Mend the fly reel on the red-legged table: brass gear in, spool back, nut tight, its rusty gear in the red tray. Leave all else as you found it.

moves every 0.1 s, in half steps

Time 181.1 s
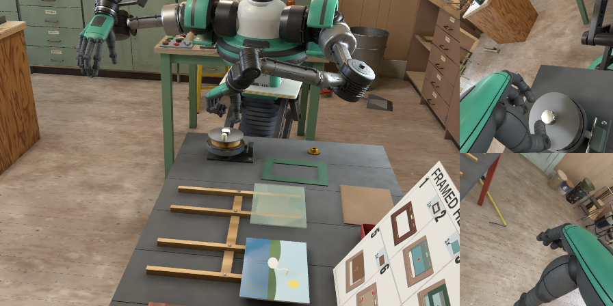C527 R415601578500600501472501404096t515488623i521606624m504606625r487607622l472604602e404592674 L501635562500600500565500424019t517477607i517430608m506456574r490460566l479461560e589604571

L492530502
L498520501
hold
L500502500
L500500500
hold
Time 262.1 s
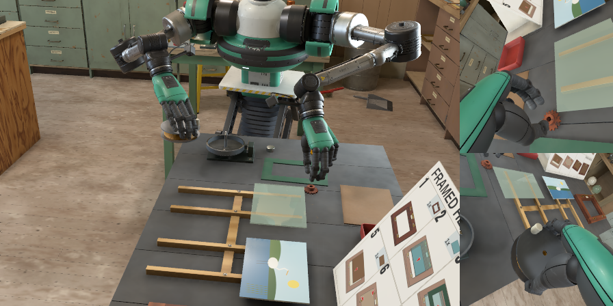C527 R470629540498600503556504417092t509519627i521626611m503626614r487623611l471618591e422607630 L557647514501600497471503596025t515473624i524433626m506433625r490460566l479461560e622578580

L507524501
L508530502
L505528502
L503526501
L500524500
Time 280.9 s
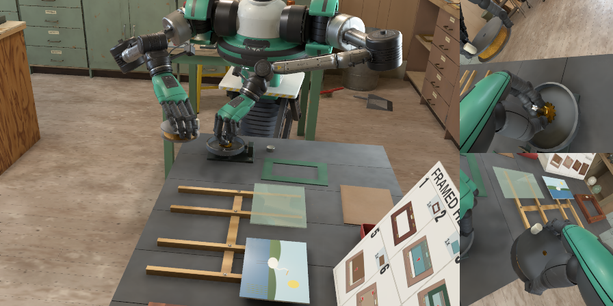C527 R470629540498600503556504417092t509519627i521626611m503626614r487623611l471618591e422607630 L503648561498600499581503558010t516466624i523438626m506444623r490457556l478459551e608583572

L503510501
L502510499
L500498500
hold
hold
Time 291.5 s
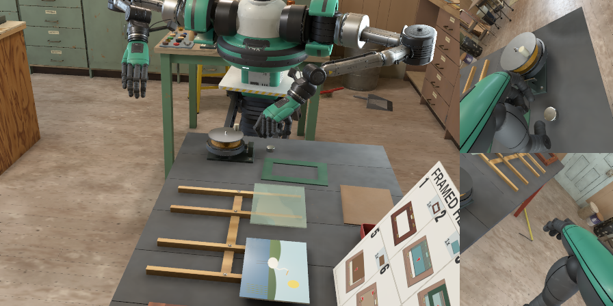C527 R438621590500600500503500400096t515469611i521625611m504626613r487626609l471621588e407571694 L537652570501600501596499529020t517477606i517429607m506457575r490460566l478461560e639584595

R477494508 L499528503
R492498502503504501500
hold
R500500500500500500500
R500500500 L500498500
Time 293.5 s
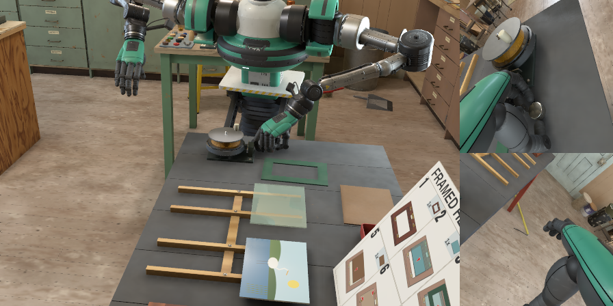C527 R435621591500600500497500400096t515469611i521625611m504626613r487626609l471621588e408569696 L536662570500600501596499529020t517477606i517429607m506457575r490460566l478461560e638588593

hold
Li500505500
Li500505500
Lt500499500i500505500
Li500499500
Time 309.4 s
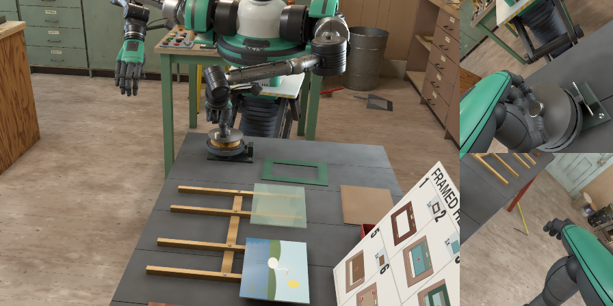C527 R435621591500600500497500400096t515469611i521625611m504626613r487626609l471621588e408569696 L500644562500600500497500400011t517470606i518434608m506455563r490457556l478458551e570587569

L502500499500456500500t500503500i500499500
L501500497500424500500t500503500i500498500e571498494
L502500495498398501500i500498500
L503498496498386501500m500500501r500500501l500500501e608486504
L504498498500386500500m500501505r500503503l500502504
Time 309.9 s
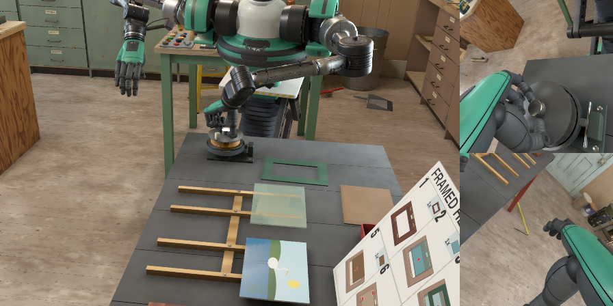C527 R435621591500600500497500400096t515469611i521625611m504626613r487626609l471621588e408569696 L501645560502600499565498424016t517474606i518432608m506455563r490457556l478458551e590586568

L504498500501392502500m500500506r500502506l500501503e588468517
L503498501499398503500m500500506r500500504l500501504e566444517
L503498501499410503500i500500499m500500506r500500503l500500503
L503500501499424503500r500500502l500500503
L503498501498432501500m500500503r500500502l501500502
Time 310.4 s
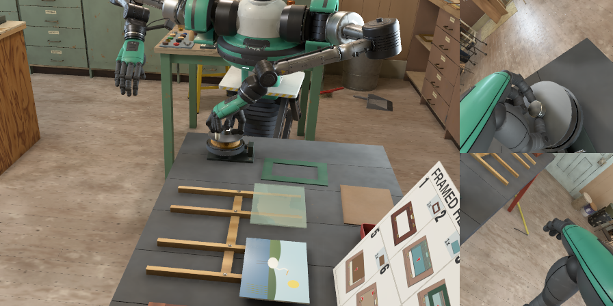C527 R435621591500600500497500400096t515469611i521625611m504626613r487626609l471621588e408568696 L502644560501600500600499501016t517474606i518432608m506456573r490459562l478460556e605573572

L504498503500430500500i499500500r500500502e506472506
L502500504500426500500r500500502l501500501
L503500501500422500500r500500502
L502498499499414498500l500501501
L500498500499398498500r500501501
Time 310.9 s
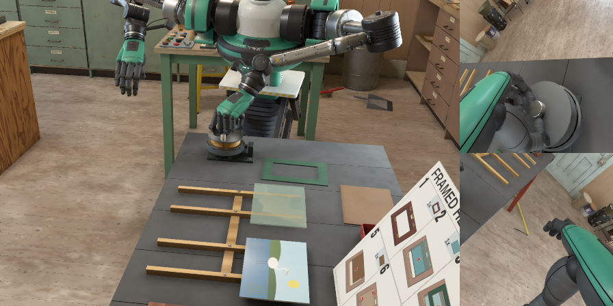C527 R435621591500600500497500400096t515469611i521625611m504626613r487626609l471621588e408568696 L503644561500600501576499565016t517474606i517431608m506456574r490459565l479460558e603570572

L499498503497388499500m500501501e415504481
L500498504497384499500l501501501
L500498504499382498500e392510489
L500500504499382498500
L500500504500384496500e394518504
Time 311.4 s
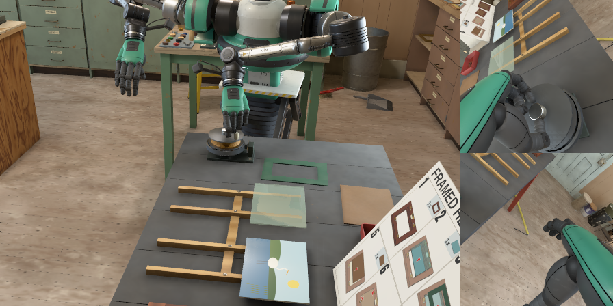C527 R435621591500600500497500400096t515469611i521625611m504626613r487626609l471621588e408568696 L503644562498600500480499598016t517474606i517431608m506457575r490460566l479461560e579574569

L500500504501384497500e404518510
L498500505501396497500t500501500m500499499e420498515
L498500505503414496500e435476518
L499498503501442497500e457472516
L501498502501474497500
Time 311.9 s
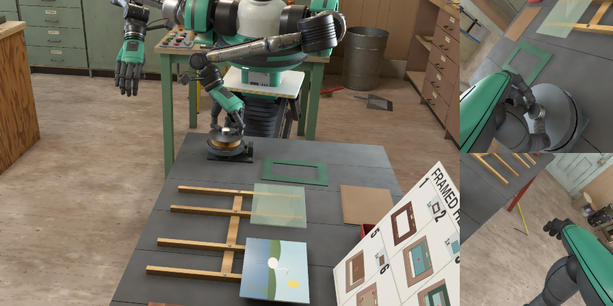C527 R435621591500600500497500400096t515469611i521625611m504626613r487626609l471621588e408568696 L502644563499600499414500550017t517475606i517431608m506456574r490460566l479461560e560572572

L501498502502494499500t500499500
L501500502
hold
hold
L500500500500504500500t500498500i500503500
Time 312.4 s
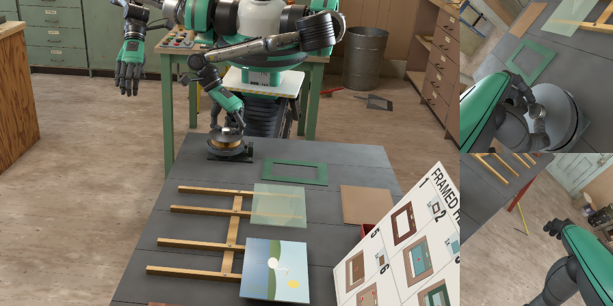C527 R435621591500600500497500400096t515469611i521625611m504626613r487626609l471621588e408568696 L502644563500600500412500548016t517475606i517431608m506456574r490460566l479461560e560572572

L500500500500506500500t500495500i500505500
L500500500500508500500
L502498499500510500500t500501500i501505500
L502498499500516500500t500500499i500502499
L502500499500530500500t500496498i501504498m500500498r500499498l500499498
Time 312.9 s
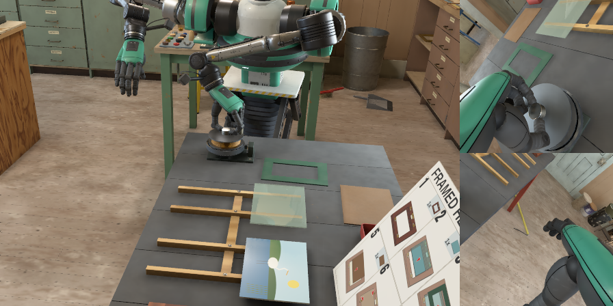C527 R435621591500600500497500400096t515469611i521625611m504626613r487626609l471621588e408568696 L502644563500600500417500556013t517474607i518436608m506456574r490460566l479461560e561571572

L502500499501564502500t500492497i501506496m500500497r500500497l500500497e534474496
L503500496501596502500t500492497i501507497m500500497r500500497l501500497
L504500495500612500500t500491497i501508497m500500497r500500497l501500497e578464493
L504500495500616500500m500500497r500500497
L502500495501616502500m500500497r500500497l500500498e598476500
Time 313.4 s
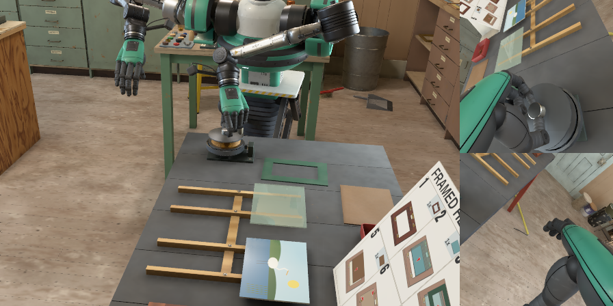C527 R435621592500600500497500400096t515469611i521625611m504626613r487626609l471621588e408568696 L502644562500600500487500599010t518471606i518437607m506456569r490460561l479461555e577564571

L502500495501616502500m500500497r500500497l500500498
L500500496501618502500e605496510
L500502496501614502500m500500497r500499497l500499498
L500502496501596502500e558492515
L501502497501576502500e525478514
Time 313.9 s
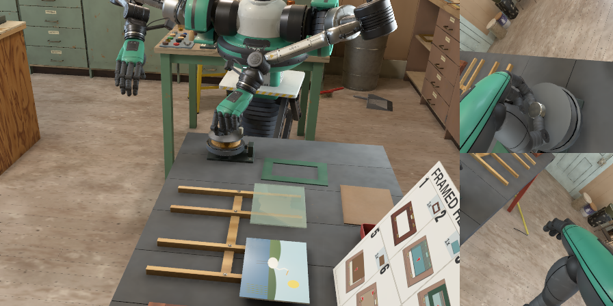C527 R436621591500600500497500400096t515469611i521625611m504626613r487626609l471621588e408568696 L502644561501600500578499563010t518471606i518436608m507456565r490459557l479460552e599561573

L501502497503566501500i502509496m500499498r500499499l500499499
L499502498503562501500
L498502496501560502500e517534493
L496500497501560502500t500493497r499499499l500499499e524576485
L497500499501560502500e524596485
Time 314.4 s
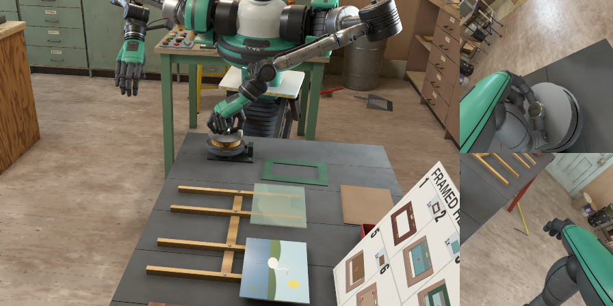C527 R435621591500600500497500400096t515469611i521625611m504626613r487626609l471621588e408568696 L502644561501600500600499510011t518471606i518436608m507455563r490458556l478459551e603565573

L497500499501570502500e509606486
L497500499500586500500e479600486
L497500499502598499500
L497500499503608501500
L496500502503614501500e399524485
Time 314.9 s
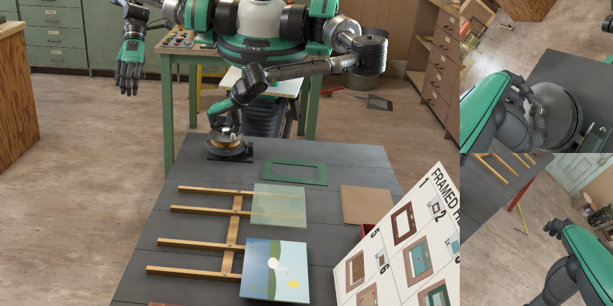C527 R435621591500600500497500400096t515469611i521625611m504626613r487626609l471621588e408568696 L501644561501600499576499435010t519470606i518436608m507455563r490458556l478458551e595587569

L498500501502618499500
L499500503500612500500e389502500
L499500503500592500500e408488506
L500500500499566498500
L502500499498534496500
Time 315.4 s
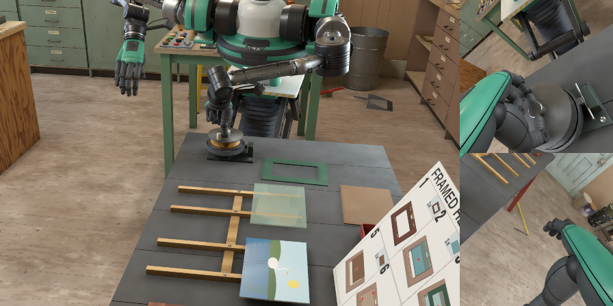C527 R435621591500600500497500400096t515469611i521625611m504626613r487626609l471621588e408568696 L500644562499600500497500400010t519470606i518436608m507455563r490458556l478458551e571587569

L502500499499512498500
L501500497499502498500
hold
hold
L501500497499494498500t500496498i501507497r500499500
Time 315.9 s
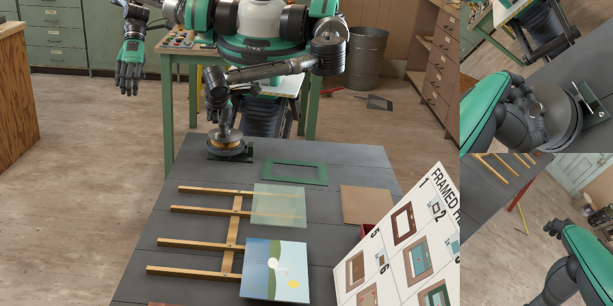C527 R435621591500600500497500400096t515469611i521625611m504626613r487626609l471621588e408568696 L500644562500600500492500400010t518470606i518436608m507455563r490458556l478458551e569587569

L501500497500486500500t500499500i500502500r500499500
L501500497500476500500t500501500i500499500r500501500
L501500497500462500500t500502500i500499500r500501500e533496494
L501500497500430500500t500503500i500498500
L501500497499400498500t500503500i500498500
